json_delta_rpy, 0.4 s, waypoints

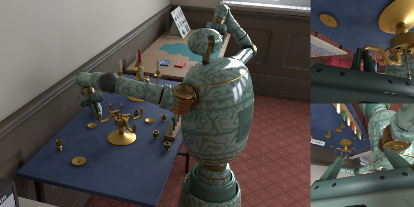R 255 -332 440, -7 65 -76, -99 -10 1, 110. L 507 333 164, -63 19 -75, -33 -94 5, 8. Base. Camera -553 1384 985, 50 -74 -45, -81 -58 3

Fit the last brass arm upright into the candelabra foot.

{"right": {"position": {"x": -0.3, "y": 0.0, "z": 0.1}, "rotation": {"roll": 0.2, "pitch": 0.0, "yaw": 0.1}}, "left": {"position": {"x": 0.9, "y": -5.1, "z": -13.1}, "rotation": {"roll": -0.3, "pitch": -0.7, "yaw": 0.5}, "grip": 0.00}, "base": {"forward": 0.0, "left": -0.1, "turn_left": 0.0}}
